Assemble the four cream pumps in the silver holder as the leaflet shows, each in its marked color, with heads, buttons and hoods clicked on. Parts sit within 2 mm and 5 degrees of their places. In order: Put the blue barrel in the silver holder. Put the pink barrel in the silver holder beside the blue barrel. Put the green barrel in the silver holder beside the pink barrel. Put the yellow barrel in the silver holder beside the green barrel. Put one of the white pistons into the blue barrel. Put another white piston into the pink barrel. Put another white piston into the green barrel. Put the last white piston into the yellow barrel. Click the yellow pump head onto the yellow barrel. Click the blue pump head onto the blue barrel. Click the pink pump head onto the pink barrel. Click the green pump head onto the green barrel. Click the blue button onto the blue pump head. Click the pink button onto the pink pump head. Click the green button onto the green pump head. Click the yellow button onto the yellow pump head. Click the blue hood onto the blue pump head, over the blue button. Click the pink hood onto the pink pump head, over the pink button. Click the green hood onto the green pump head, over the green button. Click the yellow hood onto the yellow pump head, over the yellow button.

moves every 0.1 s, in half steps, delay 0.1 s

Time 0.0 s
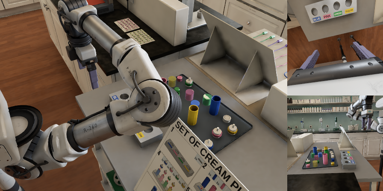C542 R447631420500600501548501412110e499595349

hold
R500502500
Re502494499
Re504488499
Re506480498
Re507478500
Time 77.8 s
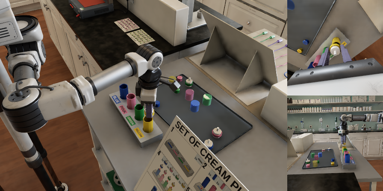C542 R496668413500600500489500401034e420611364

hold
hold
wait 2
R503506501
R504514499
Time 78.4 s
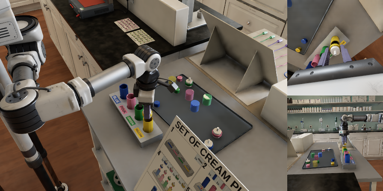C542 R496669413500600500489500401034e420612364

R503520498
R502520499
R500518500
R500516500
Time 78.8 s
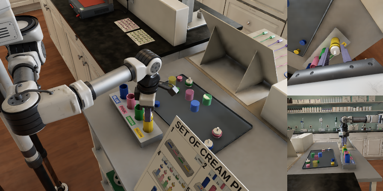C542 R496672413500600500489500401034e420614364

R500514500
R500512500
R500514500
R500520500
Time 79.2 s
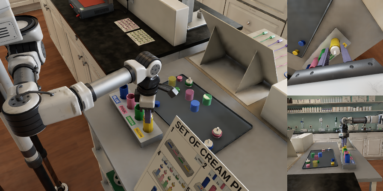C542 R496674413500600500489500401034e420614363

R500522500
R500524500
hold
hold
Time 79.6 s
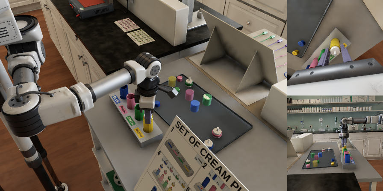C542 R496674413500600500489500401035e420615363

R500516500
R500510500
R500504500
R500498500
hold
R500498500
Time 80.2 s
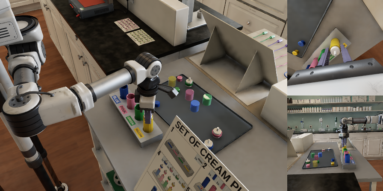C542 R496674413500600500489500401035e420615363

hold
hold
R500500500500500500515
hold
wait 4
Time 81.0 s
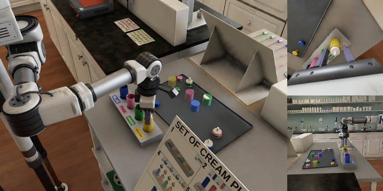C542 R496674413500600500489500401050e420614363

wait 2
R500482500
R500464500
R503446498
R509440496500500500504
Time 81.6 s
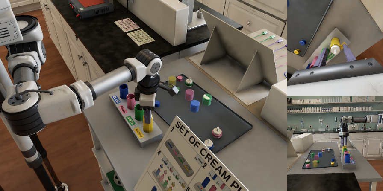C542 R496669413500600500489500401050e420611364

R528456491500502500500
R548478484500506500500
R576496477500508500500
R595500469500508500500
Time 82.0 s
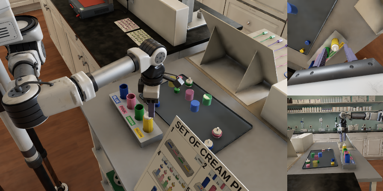C542 R505662410500600500486500401054e426609366

R607502466500510500500
R611504463500510500500
R611514463499510498500
R608530463499510498500
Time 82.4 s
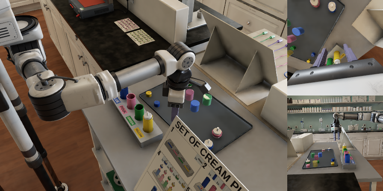C542 R524662404499600501480500402054e441610375

R600550466499510498500
R591566470499510498500
R574578476499508498500
R557578480
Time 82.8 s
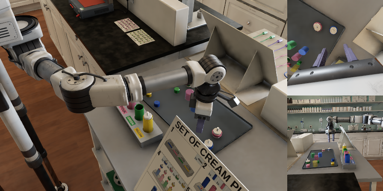C542 R543672397499600501474501404054e456617386

R534560489499502498500
R515538494
R505516497
hold
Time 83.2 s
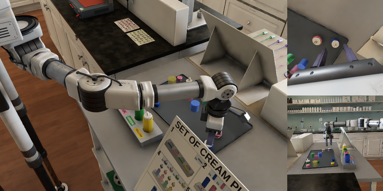C542 R549683395500600500472500404054e459622389

hold
hold
hold
R498524501
R498544501
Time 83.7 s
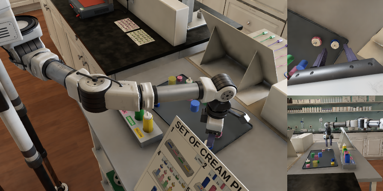C542 R550684395500600500472500404054e459622389

R498552501
R501538502500500500471
R500526500
R500514500
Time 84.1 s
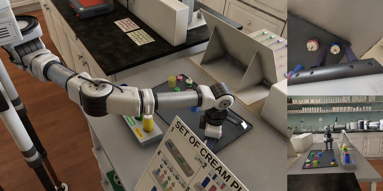C542 R549692395500600500472500404054e460627390

R500508500
hold
hold
R500500500500500500490
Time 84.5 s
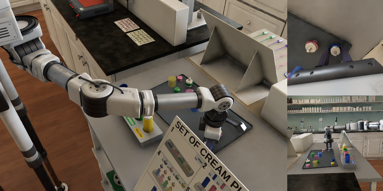C542 R549693395500600500472500404035e460627390

R500500500500500500490
R500500500500500500490
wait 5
R500482500
R500462500
R497428502
R492404506
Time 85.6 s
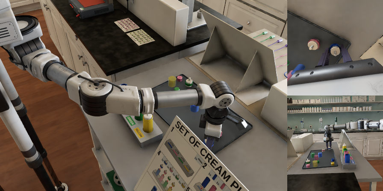C542 R549684396500600500472500404035e459623389

R478396517
R459410533
R438440552
R423468565
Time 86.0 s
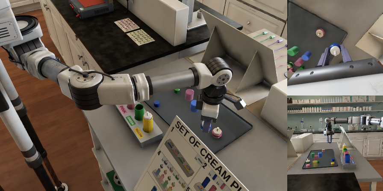C542 R542669402500600500472500404035e453614383

R412490573
R407498576
R406502579e456500467
R406500579e463498474
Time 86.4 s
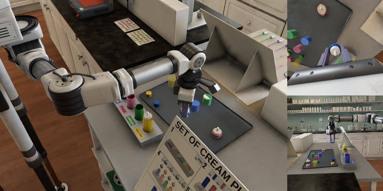C542 R524667416500600500472500404035e443611375

R406502579e469498480
R406500579e475494485
R408500578500500500500e479498487
R408500578e485494493
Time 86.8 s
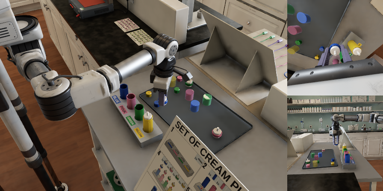C542 R505667432500600500472500404035e437610372

R406502579
R406502579
R406500579
R409500576
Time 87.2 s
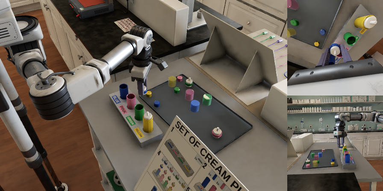C542 R484667449501600500472500404035e436608372

R418500568
R432502556
R452504540
R472508526
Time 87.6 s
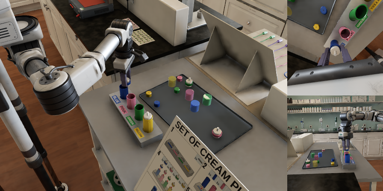C542 R473668458500600500472500404035e440606374

R488506511
hold
R500500500
hold
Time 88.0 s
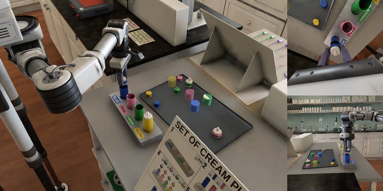C542 R471668460500600500472500404035e440607375

hold
R501508502
R502516499
R502522499
R502520499
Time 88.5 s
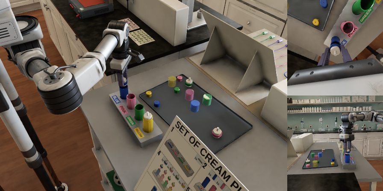C542 R471672460500600500472500404035e441608375

R500518500
R500514500
R498514501
R500512500
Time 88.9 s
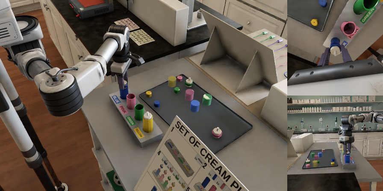C542 R471674460500600500472500404035e441609375

R500514500
R501520502
R501522502
R501524502
